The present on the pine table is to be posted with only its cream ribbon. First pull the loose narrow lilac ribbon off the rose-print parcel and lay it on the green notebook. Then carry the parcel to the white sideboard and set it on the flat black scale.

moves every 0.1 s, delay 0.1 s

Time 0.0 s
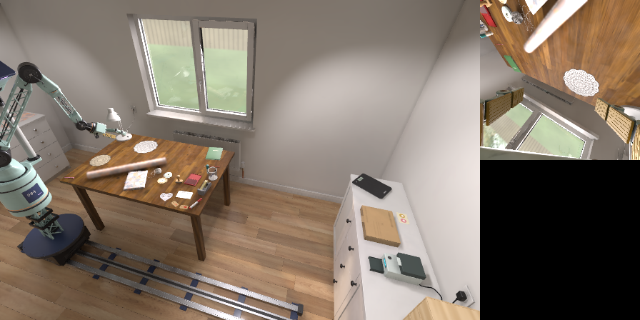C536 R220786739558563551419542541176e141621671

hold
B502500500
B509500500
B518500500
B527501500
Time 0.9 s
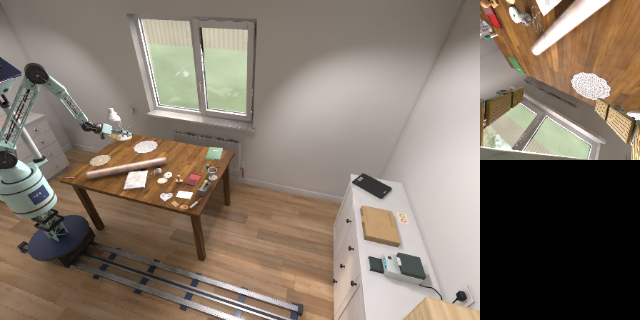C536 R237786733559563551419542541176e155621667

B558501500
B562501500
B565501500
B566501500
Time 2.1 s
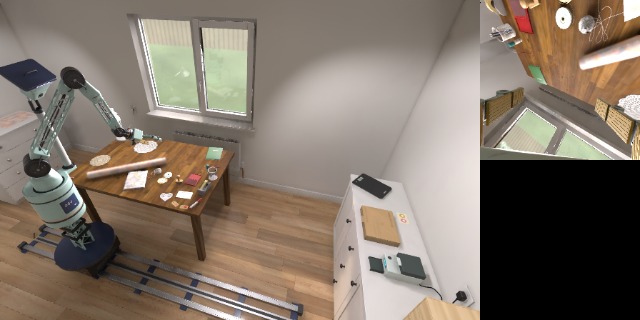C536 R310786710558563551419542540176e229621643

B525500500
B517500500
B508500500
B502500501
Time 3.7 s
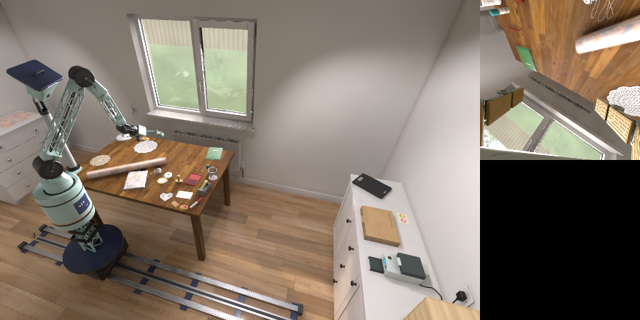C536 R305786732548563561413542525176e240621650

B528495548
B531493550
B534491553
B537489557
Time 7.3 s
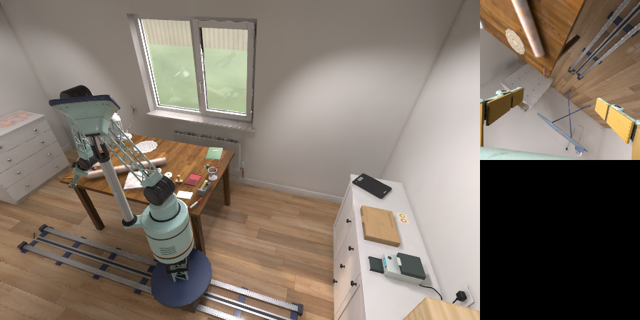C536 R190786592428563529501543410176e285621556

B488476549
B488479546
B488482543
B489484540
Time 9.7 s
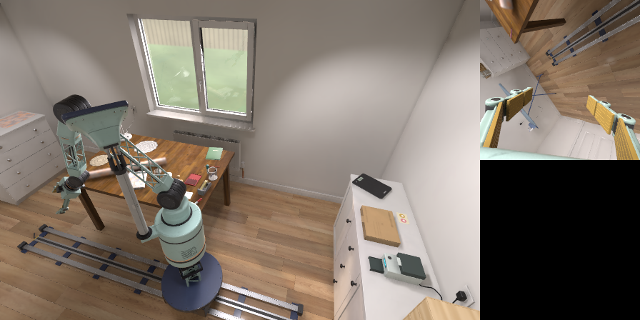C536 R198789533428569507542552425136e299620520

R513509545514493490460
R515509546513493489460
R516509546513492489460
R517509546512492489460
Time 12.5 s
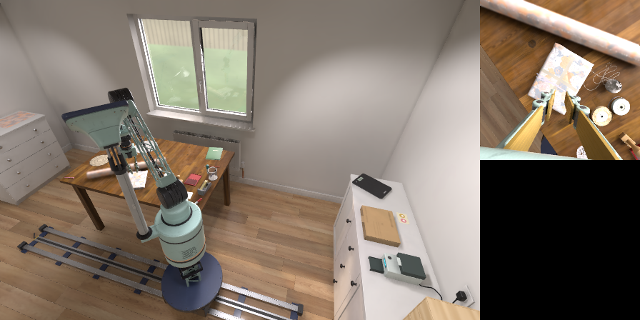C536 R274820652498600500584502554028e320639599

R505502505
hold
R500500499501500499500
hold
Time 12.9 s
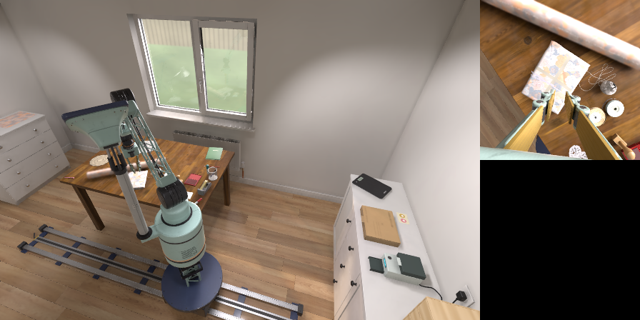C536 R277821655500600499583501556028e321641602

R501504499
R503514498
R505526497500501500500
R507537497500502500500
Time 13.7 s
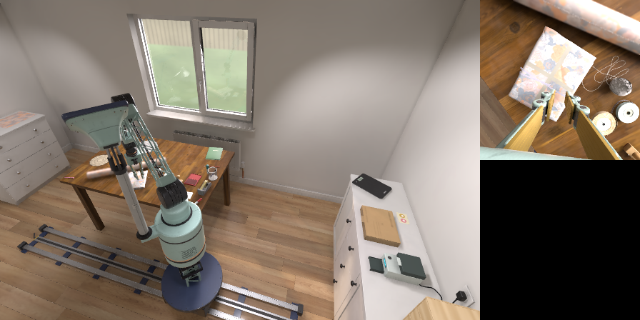C536 R280839653500600499584500554028e316651608

R500502500
hold
hold
R500501500
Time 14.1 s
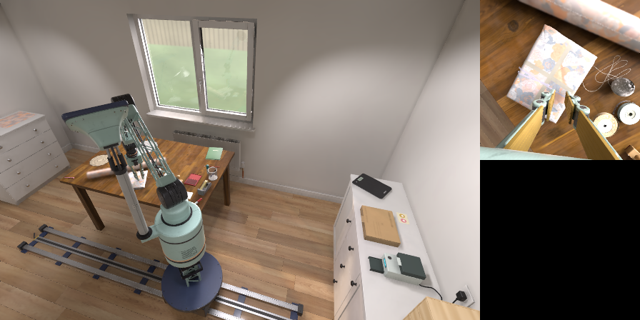C536 R280840653500600500584500554028e316652609

R500503500
R500506499
R500506499
R500505500
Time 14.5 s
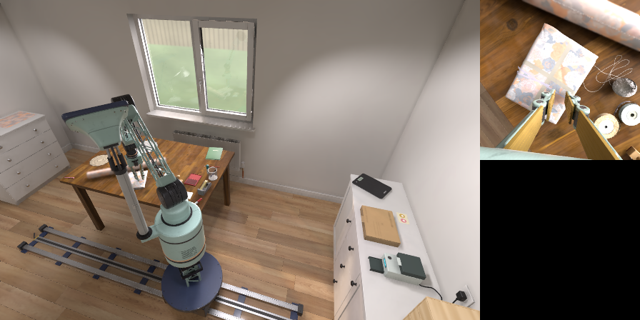C536 R280842653500600500584500554028e315653610

R500505500
R500505500
R500505500
R500500500
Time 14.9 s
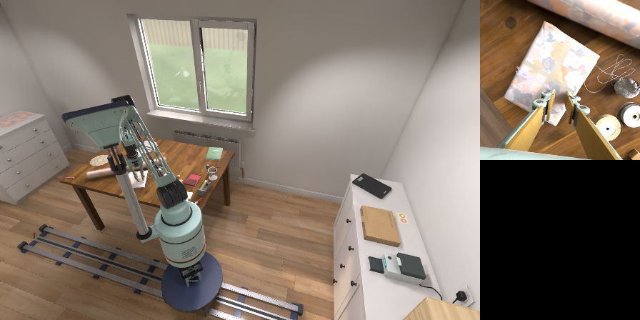C536 R280844653500600500584500554028e314655610

hold
hold
hold
hold
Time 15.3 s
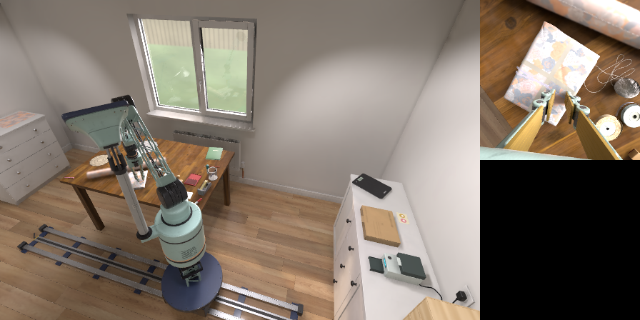C536 R280844653500600500584500555028e314655610

hold
R500502500500500500472
R500503500
R500504500
R500505500
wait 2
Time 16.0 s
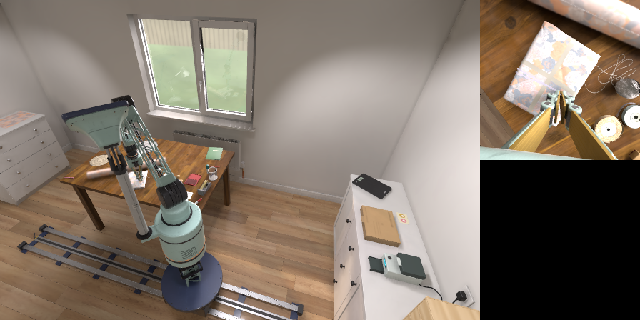C536 R280844653500600500584500554001e314655611

hold
hold
R507497501500501500500
R514491502
R519486503500501499500
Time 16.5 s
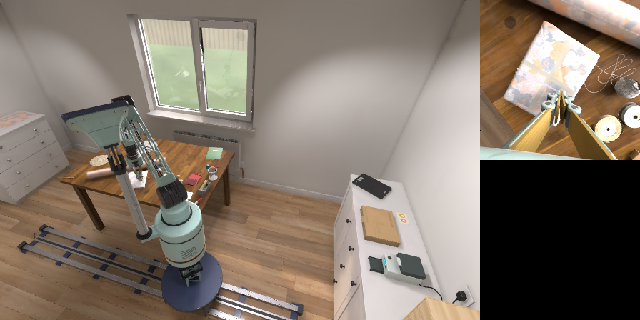C536 R281844653500600500584500554000e315655611

R522482503499501499500
R526480504
R530479505499502499500
R533477505
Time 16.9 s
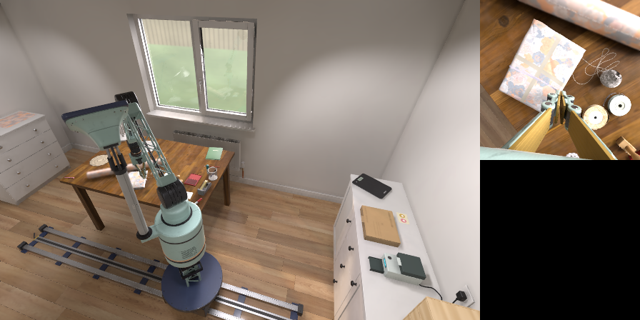C536 R291837654500600499585500553000e323648610

R536476505498502498500
R536473505498502498500
R534472506498502498500
R532469507499503499500
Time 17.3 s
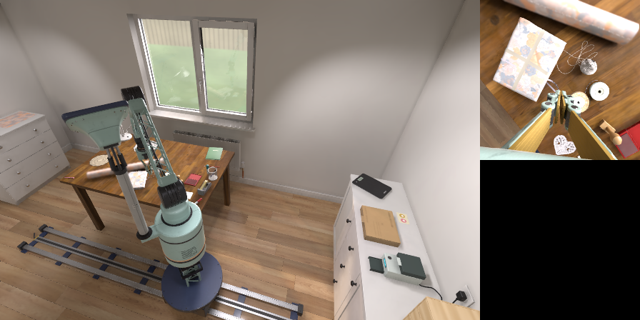C536 R306826656501600498586501550000e335638609

R530466509501503500500
R527460510504503501500
R524455511507504502500
R521452512508504503500
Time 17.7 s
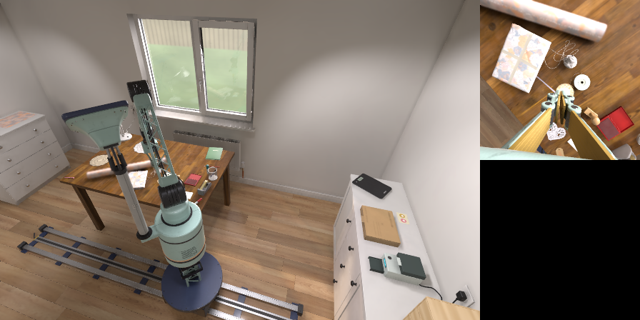C536 R319811660499600500589501546000e349627603

R519451513508504503500
R517451513508504503500
R516451514509503503500
R517451513509503502500
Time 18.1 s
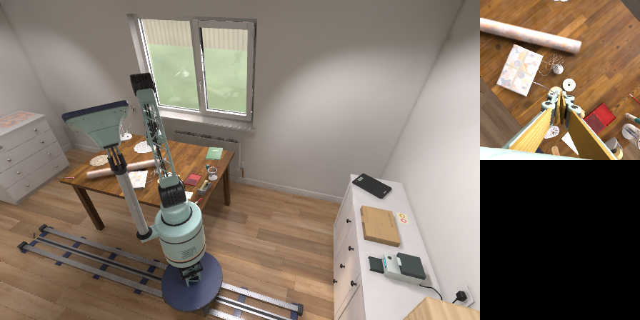C536 R327790665493599513591501541000e362612589

R517451514509504502500
R517451513509504503500
R517451513509504503500
R518452513509503503500
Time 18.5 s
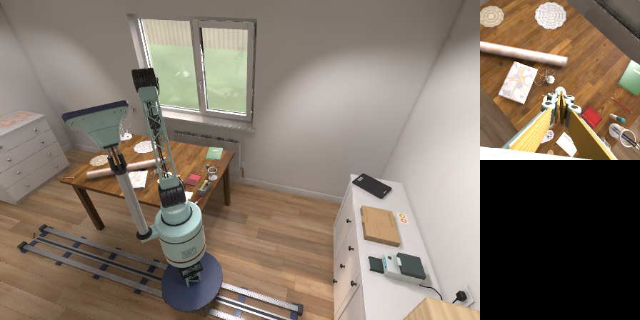C536 R335768671489596527593500536000e373601572

R517453513508503502500
R516457512508503502500
R512464510507503502500
R509474508505502501500
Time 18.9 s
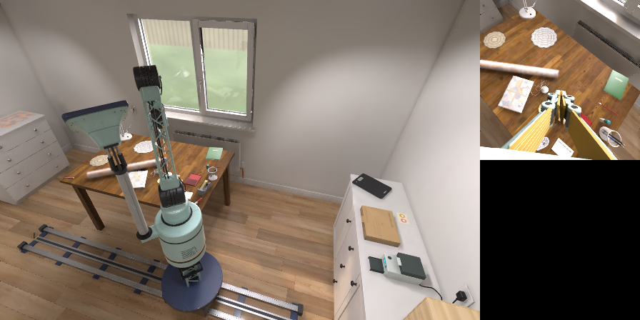C536 R342747676486591539595501532000e382594558

R506483506504502500500
R503492503
hold
hold
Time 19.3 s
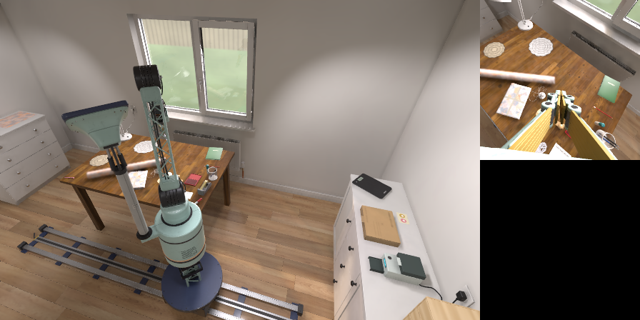C536 R345739678486589544595500530000e385592552

hold
hold
hold
hold
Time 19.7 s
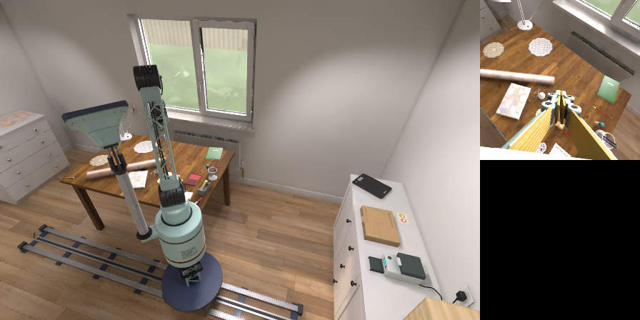C536 R345739678486588545596500530000e385592552

hold
hold
hold
hold
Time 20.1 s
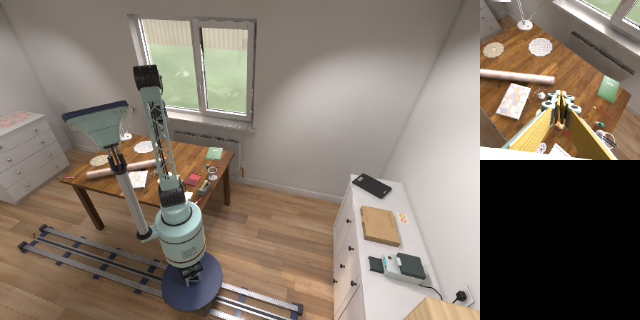C536 R345739678486588545596500530000e385592552

hold
hold
hold
hold
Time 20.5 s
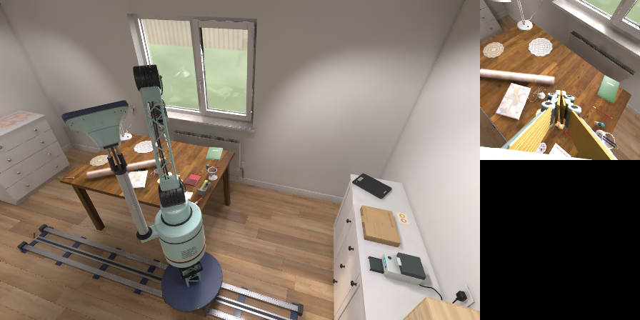C536 R345739678486588545596500530000e385592552

hold
hold
hold
hold
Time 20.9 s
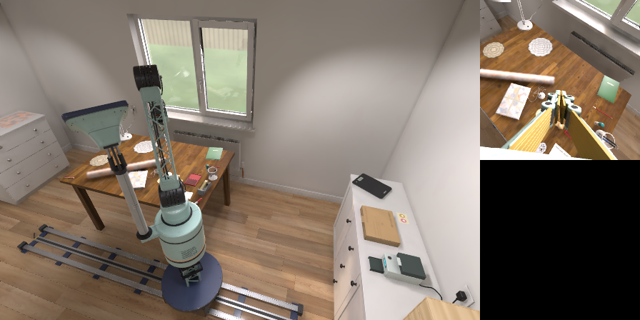C536 R345739678486588545596500530000e385592552

hold
hold
hold
hold
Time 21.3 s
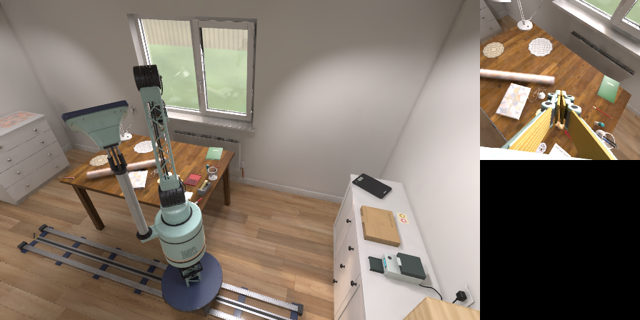C536 R345739678486588545596500530000e385592552

hold
hold
hold
hold
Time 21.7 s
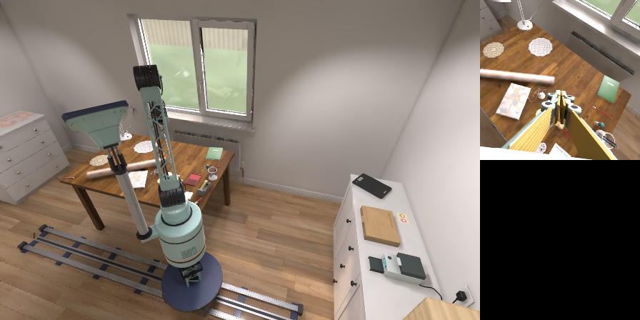C536 R345739678486588545596500530000e385592552

hold
hold
hold
hold
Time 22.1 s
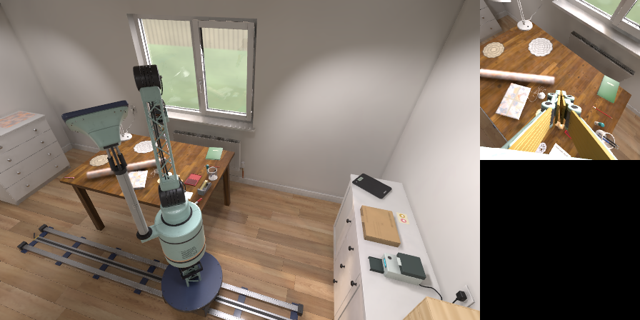C536 R345739678486588545596500530000e385592552

hold
hold
R502500502
R505500505500501500500
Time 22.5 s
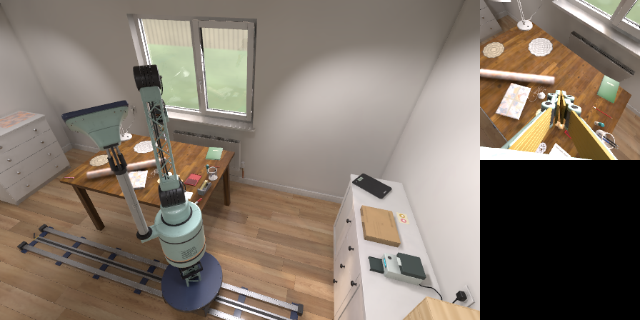C536 R345739678486588545596500530000e385592552

R509499508500502501500
R512499511501502500500
R516499514501503500500
R518500517501504500500
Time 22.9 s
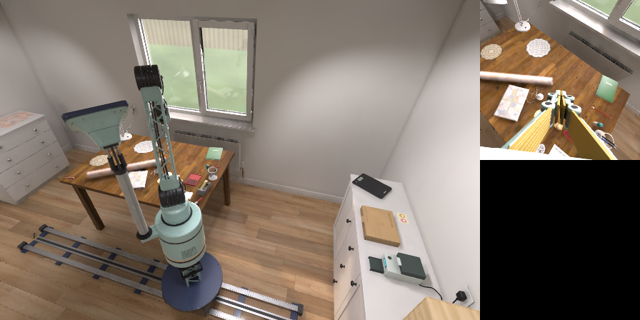C536 R349739682487588545596500528000e386592553

R523500521501504500500
R526499524501505500500
R530498528501506500500
R533499530501506499500
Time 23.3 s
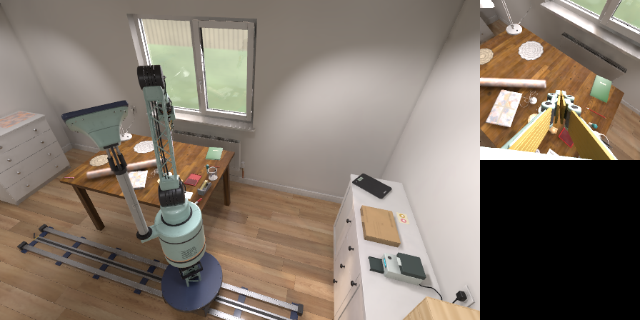C536 R358738691489588547598501522000e388594558

R536499533502506499500
R537499533502507499500
R537498533502507499500
R537498534502507499500
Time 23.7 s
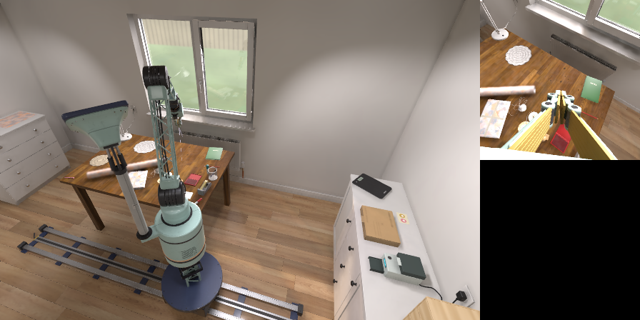C536 R373738704493588548599501514000e391597567

R537498534502506499500
R537498534503506499500
R538499534503506499500
R537499534503506499500
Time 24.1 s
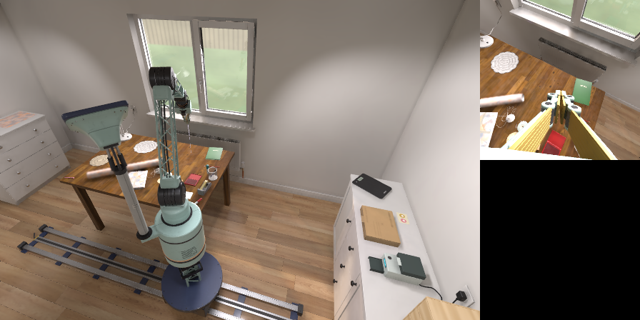C536 R389737719497587549600501505000e396601577

R537498534502506499500
R537499534502506499500
R537500534503505499500
R537502534503505499500
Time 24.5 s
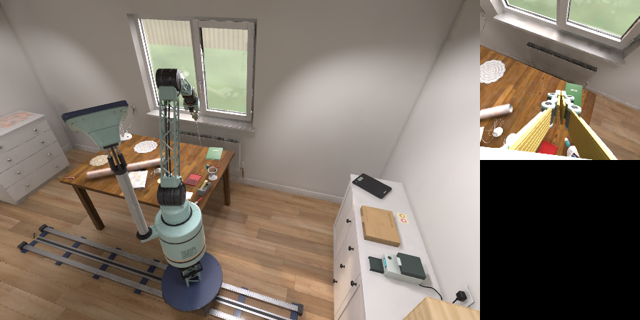C536 R405736733500587550600501497000e401606588

R536507533503505499500
R535513532503504498500
R532522530503504498500
R528530526
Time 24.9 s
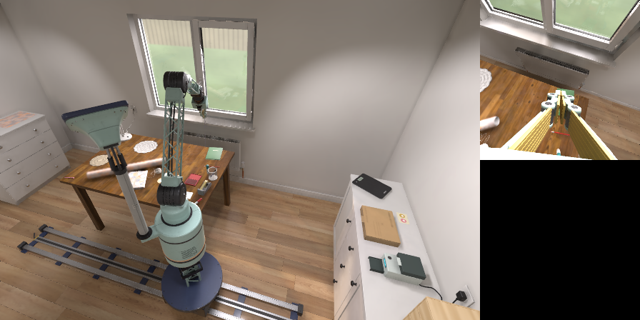C536 R421739747504586551600501491000e408614599

R523538521502502499500
R517543516
R510547510
R506549506
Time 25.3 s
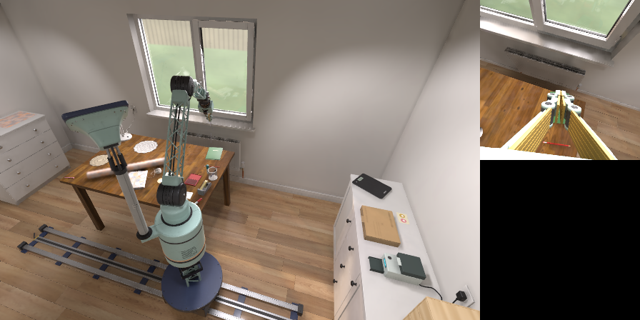C536 R432755757506586551599500489000e413624612

R502550502
R500550500
R498550499
R499550499501501500500
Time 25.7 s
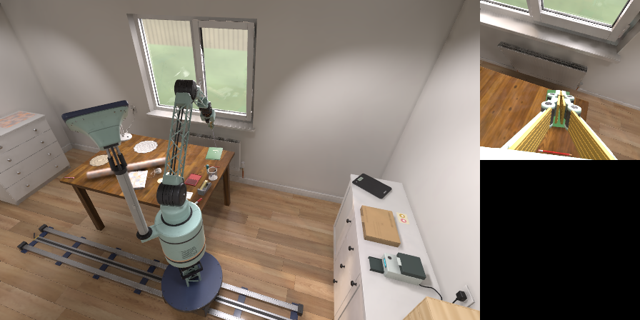C536 R434776759506585552599500488000e415633621

R499551499
R500550500
R500549500
R500549499
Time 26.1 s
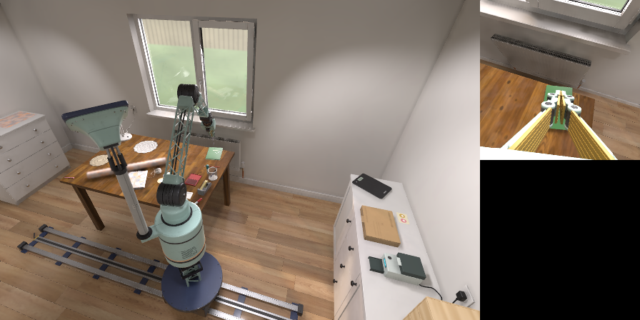C536 R433798759507585553599500488000e416643631

R499550499
R500550500
R500549500501501500500
R500547500
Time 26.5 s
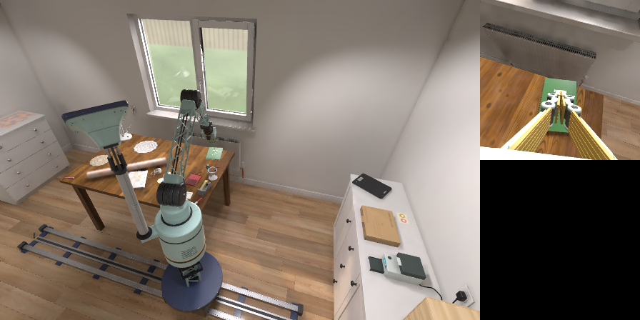C536 R433820759507585553599500487000e417656640

R500542499
R500535500
R500525499
R500517499
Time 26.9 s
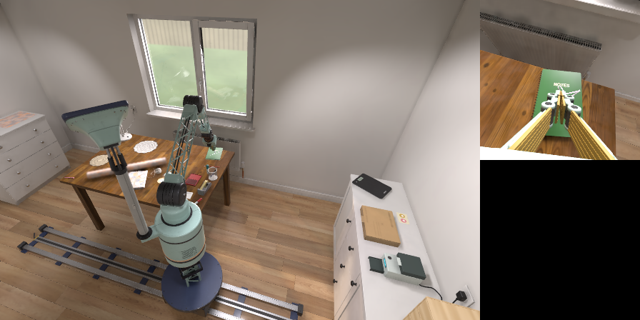C536 R433838759507584553599500487000e418669648

R500508500
R500502500
hold
hold
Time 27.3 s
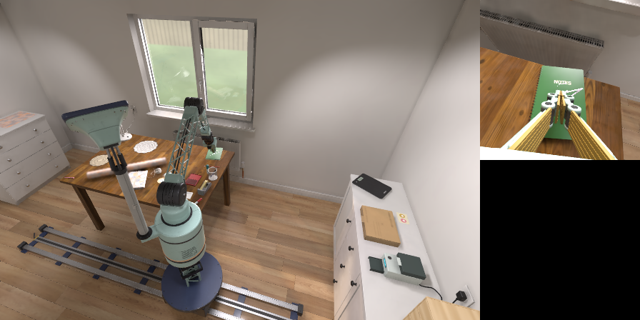C536 R433843758507584553599500487000e418672650

hold
hold
R500500500500500500524
hold
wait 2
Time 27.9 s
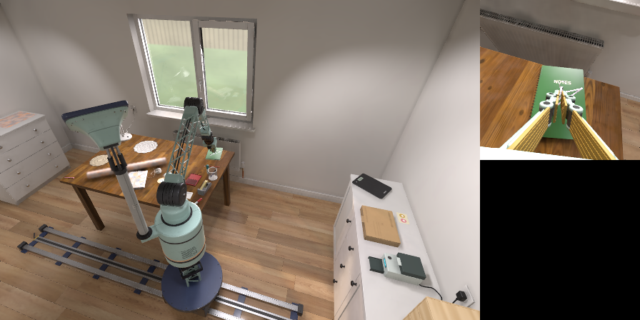C536 R433843758507584553599500487012e418672650

hold
hold
R500499500
R499490500
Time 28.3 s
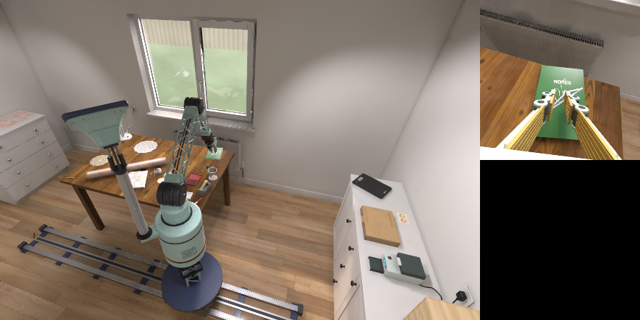C536 R433843758507584553599500487024e418672650

R497480499500500500540
R488471493499499500540
R478468487499498500540
R468470480499496500540
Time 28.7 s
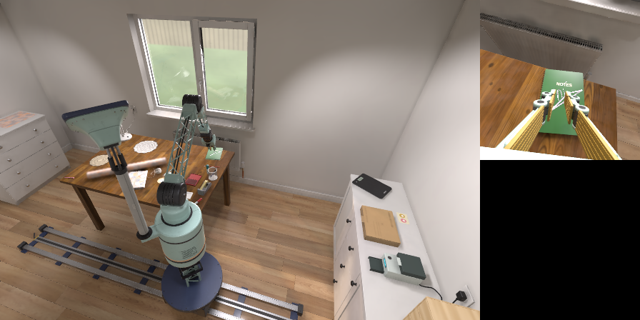C536 R430834756506584553599500488031e417666647

R463474478499496500540
R460477477499496500537
R458477477499495500500
R457481476498494500500
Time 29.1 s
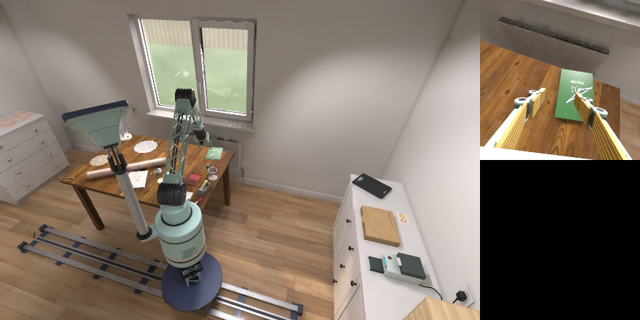C536 R414822747504584554600500493087e408653639

R455485475498494500500
R454488474498494501500
R453491474498494501500
R454496474499494501500
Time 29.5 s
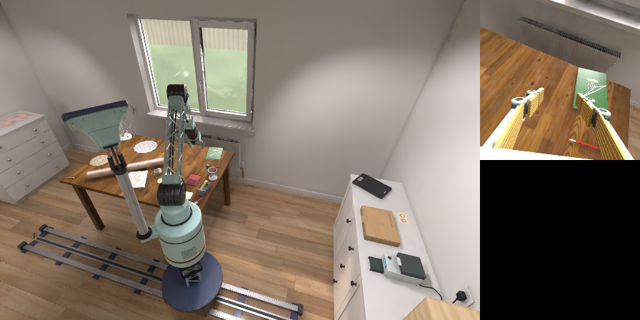C536 R395815736500585553600499502088e398643631

R452500474499494501500
R452502474499494501500
R453503474498493500500
R454503473498493500500
